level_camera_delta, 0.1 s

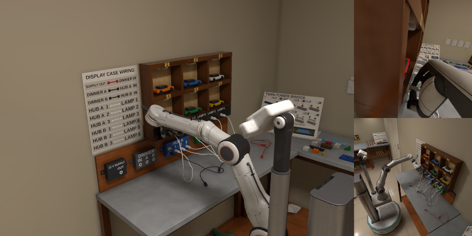R -61 610 1582, -15 85 50, 78 -21 60, 2, tips 22 50 154, 26 84 157, 9 64 89, -15 62 79, -32 60 72. Base. Camera 835, -1 31 95, 100 4 0

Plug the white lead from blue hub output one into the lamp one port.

R500500500500500500504t500498500i499502500m500500500r500500499l501500500
